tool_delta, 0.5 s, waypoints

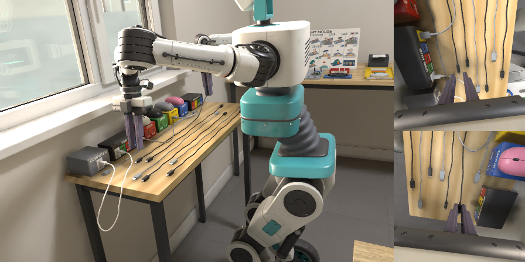R 26 387 1549, 5 99 11, -90 0 43, 10. L -244 406 981, -5 99 -11, 90 0 -44, 22. Base. Camera 471, -3 36 93, 100 9 0

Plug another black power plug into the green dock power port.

R471500504500500500490 L531500496500500499500
